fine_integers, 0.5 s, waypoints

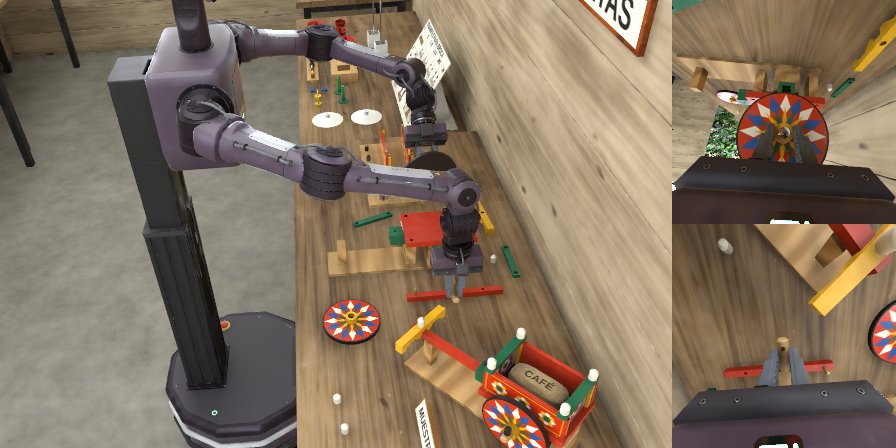R 609 -378 88, 0 -1 -100, -100 0 0, 14. L 610 -19 193, -1 -81 -59, 100 -1 -1, 26. Base. Camera 326 -1441 1153, 1 79 -62, 100 -6 -5
60925,-37790,8828,22184,-22233,117,1406,60972,-1881,19287,16606,16566,-8513,2646,0,0,0

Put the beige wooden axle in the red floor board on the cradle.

60919,-36558,8859,22197,-22237,99,0,60967,-1885,19316,16599,16561,-8520,18,-4,2,3
